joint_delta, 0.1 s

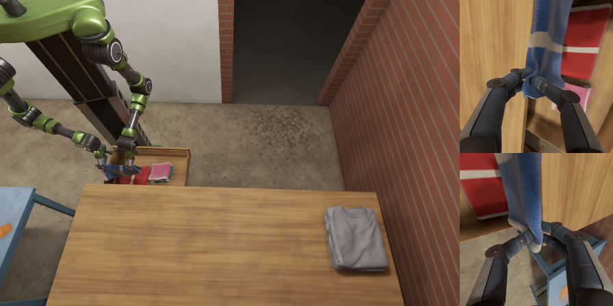R joints -54 -27 106 9 -85 73, 233 -93 882, 45 -21 -87, 83 -25 49, 3, tips 0 -9 144, 12 11 145, -12 12 146. L joints -28 -26 104 11 -89 3, 284 72 882, 39 -33 -86, -84 26 -48, 0, tips 0 0 143, 12 -14 149, -12 -21 144. Torso joints 824. Base. Camera 1064 483 2293, -44 14 -89, 29 96 0

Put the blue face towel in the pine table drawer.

R492504462489542504497t500523487i500482492m500479491 L494504463498551497499t500478485i500532484m500510497 B500500500
